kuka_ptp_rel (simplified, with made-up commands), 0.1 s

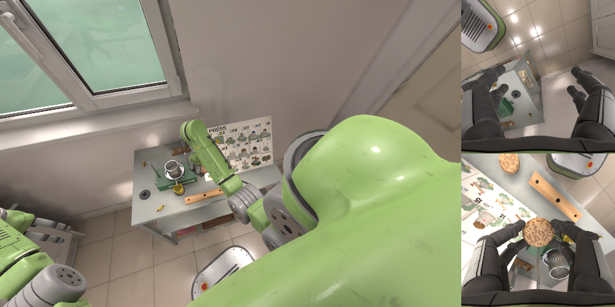R joints 0 -8 52 69 119 149 11, 498 -195 176, 0 -1 -100, -32 95 0, 39, tips 19 -27 146, 18 28 146, -18 27 146, -18 -27 146. L joints 20 15 55 44 117 152 -37, 558 374 257, 0 0 -100, 69 73 0, 107, tips 18 62 147, 18 -61 147, -18 -62 147, -18 62 146. Torso joints 777. Base. Camera 92 -44 855, 47 -36 -81, -61 -79 0

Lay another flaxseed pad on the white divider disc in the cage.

R: PTP_REL {A1 -2.10, A2 3.81, A3 -0.81, A4 -2.69, A5 -0.65, A6 0.76, A7 1.46}
R: GRIP(23.9)
R: SET_index({index_x 0.0, index_y -1.3, index_z -0.9})
R: SET_middle({middle_x 0.0, middle_y -1.4, middle_z -1.0})
R: SET_ring({ring_x 0.0, ring_y 0.9, ring_z 0.0})
L: GRIP(108.0)
